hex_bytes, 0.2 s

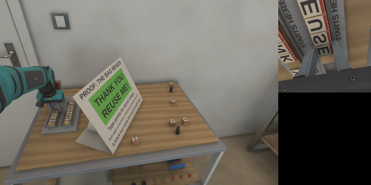R -413 583 672, -3 98 18, -98 0 -19, 29. Camera 631, 3 56 83, 100 -5 0

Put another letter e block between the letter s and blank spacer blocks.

7FD8048048008008009C0
